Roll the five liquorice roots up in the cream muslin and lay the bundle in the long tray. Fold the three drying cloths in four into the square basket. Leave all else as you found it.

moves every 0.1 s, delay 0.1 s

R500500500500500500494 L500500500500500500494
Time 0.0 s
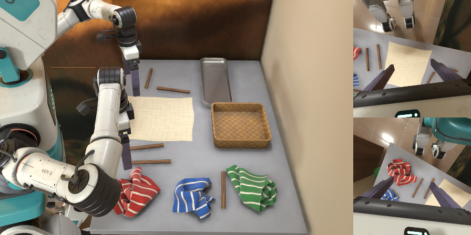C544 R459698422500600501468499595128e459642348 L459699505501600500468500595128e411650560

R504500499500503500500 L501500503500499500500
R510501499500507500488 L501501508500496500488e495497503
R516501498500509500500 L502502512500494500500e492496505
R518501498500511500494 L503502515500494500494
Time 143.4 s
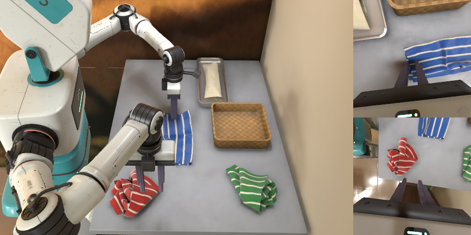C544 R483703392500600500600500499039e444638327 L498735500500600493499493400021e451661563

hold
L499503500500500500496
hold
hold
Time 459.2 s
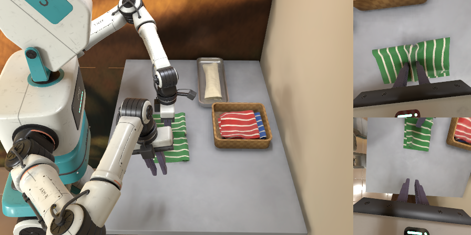C544 R488703407517598510598483499019e454649329 L492735474500600500503500400026e462639536

L500502500500500500495
hold
hold
hold
L500502500500500500497
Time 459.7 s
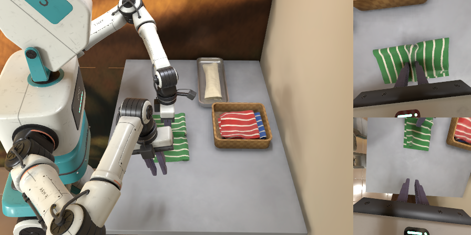C544 R488703407517598510598483499019e454649329 L492735474500600500503500400021e462639536

hold
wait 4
L500502500500500501495
hold
hold
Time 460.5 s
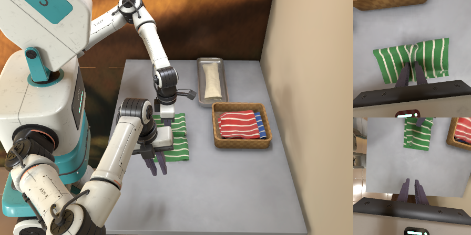C544 R488703407517598510598483499019e454649329 L492735474500600500503500400019e462639536

hold
hold
hold
L499502500500500500496
hold
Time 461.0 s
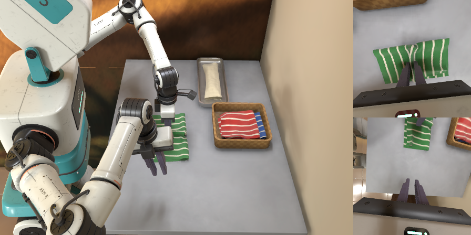C544 R488703407517598510598483499019e454649329 L492735474500600500503500400014e462639536

hold
hold
L500502501500500500497
L500502501500500500504
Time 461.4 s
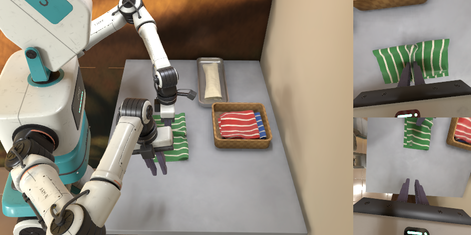C544 R488703406517598510598483499019e454649329 L492735473500600500503500400007e462639536

hold
L499502501501500500490
hold
hold
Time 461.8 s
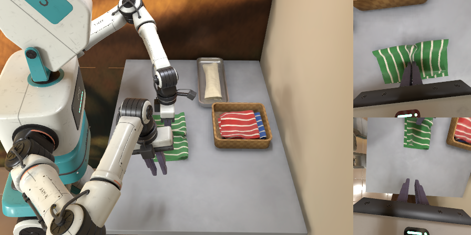C544 R488703407517598510598483499019e454649329 L492735474500600500503500400003e462639536

hold
L500502500
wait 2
L500497500
L500492500
L500487500
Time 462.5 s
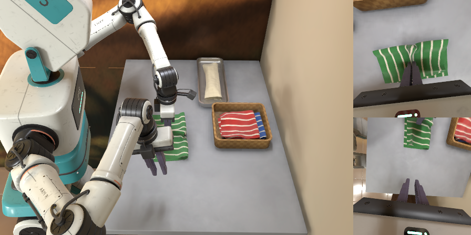C544 R488704407517598510598483499019e454649329 L492734474500600501503501400003e462639536

L500485500
L500485500e495491501
L500486500e495491501
L500488500e496494501
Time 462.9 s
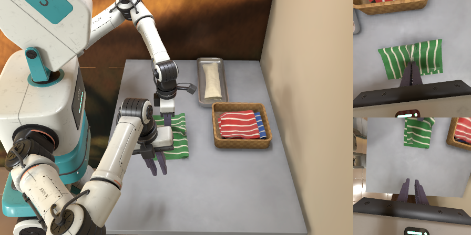C544 R488703407517598510598483499019e454649329 L492728474500600500503500400003e460636536

L500490500e497496501
hold
L500498500
hold
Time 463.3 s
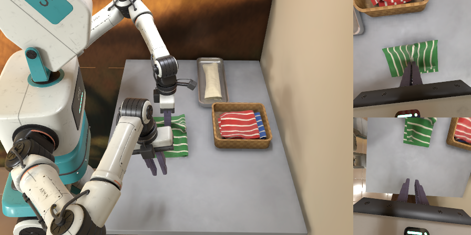C544 R488703407517598510598483499019e454649329 L492725474500600501503501400003e459634537

hold
L500492500499502500500
L500483500
L500476500500503499500
L500473500501503499500
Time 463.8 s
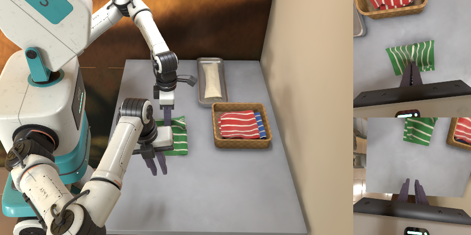C544 R488703407517598510598483499019e454649329 L492718474501600500500500400003e457632538

L501473500500503499500
L501474500500504499500
L501478500500504498500
L501483500500504498500
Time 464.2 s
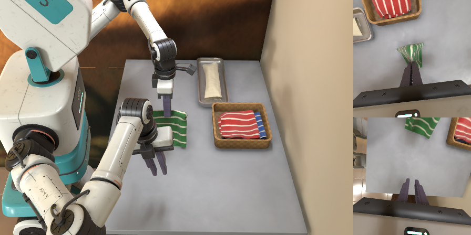C544 R488703407517598510598483499019e454649329 L492708474503600500495500400003e455629538

L501488500500506499500
L502491501500507499500
L504493501501508498500
L505493501501509498500
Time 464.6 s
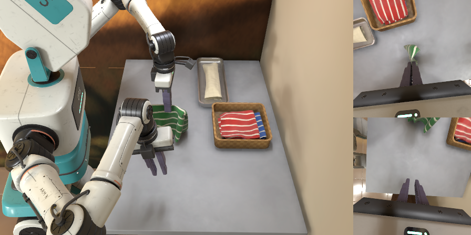C544 R488704407517598510598483499019e454649329 L493703474505600500486501401003e453627539

L506493501501511498500
L506494502501512498500
L507495503501514498500e499499502
L509495503501515498500
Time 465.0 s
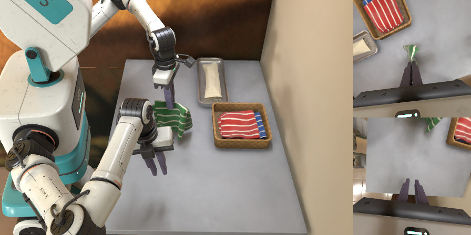C544 R488703407517598510598483499019e454649329 L496700475508600501469503405003e453627539

L510494503501515498500
L510495503501516498500
L510496504502517498500
L510496504502517498500
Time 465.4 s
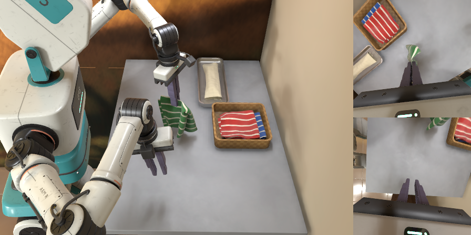C544 R488704407517598510598483499019e454649329 L500698476511599500447506415003e453628540

L511495503502518498500
L512496503502518498500
L512496504503518498500
L511497504503518498500
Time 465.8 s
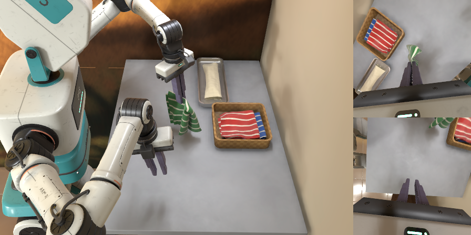C544 R488704407517598510598483499019e454649329 L505696478514599500427510433003e454630541

L511497503503518498500
L512497504503517498500
L511497503503517499500
L511497503503517499500
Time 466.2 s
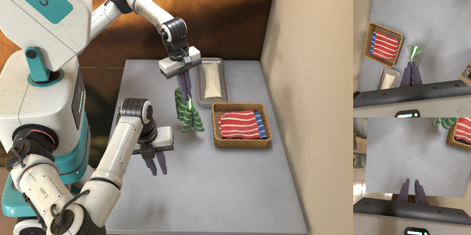C544 R488703407517598510598483499019e454649329 L510694479517599500412515455003e456631541

L511497504503516498500
L510497504502515498500e500500500
L509498503502514499500
L509498502503513499500
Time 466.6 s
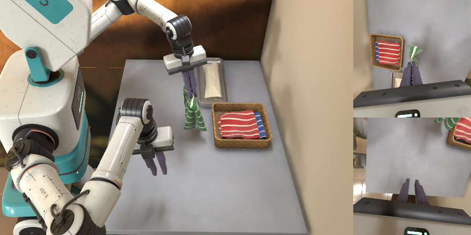C544 R488704407517598510598483499019e454649329 L515693481519598500404518478003e456633540

L508498502503512499500
L507498502502510498500
L505498502501509499500
L504498502501507499500
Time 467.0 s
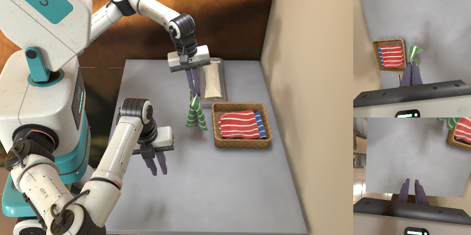C544 R488703407517598510598483499019e454649329 L518692482521598500402521495003e457633540

L503499501501504499500
hold
hold
hold
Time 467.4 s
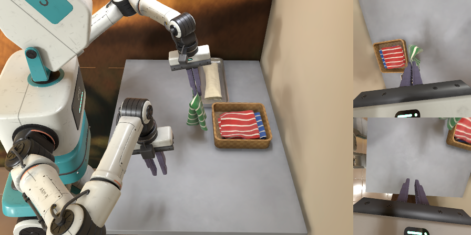C544 R488703407517598510598483499019e454649329 L519692482521598500402521501003e457634540

hold
hold
hold
hold
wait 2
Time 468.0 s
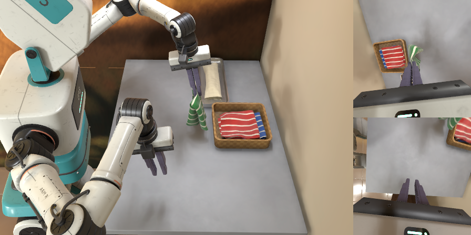C544 R488704407517598510598483499019e454649329 L519692482521598500402521501003e457634540

hold
L501504501
L501508501
L502511501
L502512501500500499500
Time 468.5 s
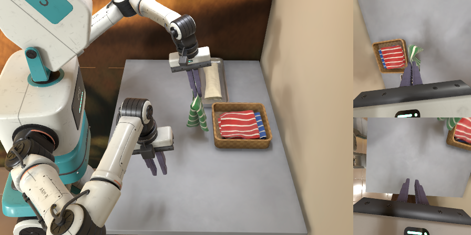C544 R488704407517598510598483499019e454649329 L519694482521598500402521501003e458634540

L503513501
L504512501500501498500
L506511502
L507510502500500499500
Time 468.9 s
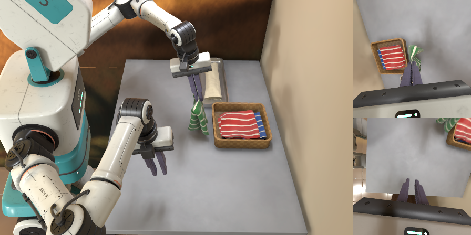C544 R488704407517598510598483499019e454649329 L521700483524597500403524501003e458637541

L509510501500500499500
L511510500500500498500
L512509501
L512508501500500498500
